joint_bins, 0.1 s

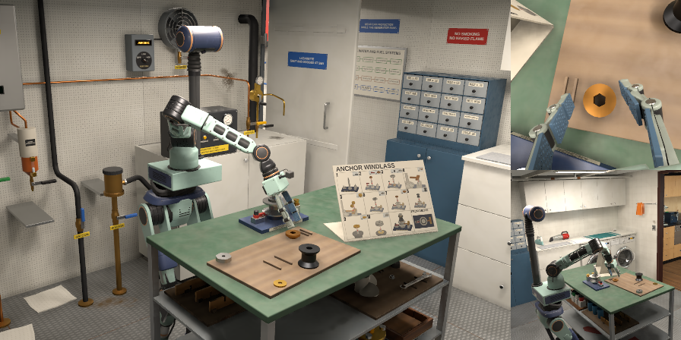R joints 42 60 65 102 100 -36 31, 654 78 944, 44 22 -87, 45 -89 0, 72. Torso joints 393. Base. Camera 1873 -1194 1640, -72 64 -28, 66 75 3

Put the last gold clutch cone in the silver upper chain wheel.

128 128 128 128 127 128 129 132 128 128 128 128
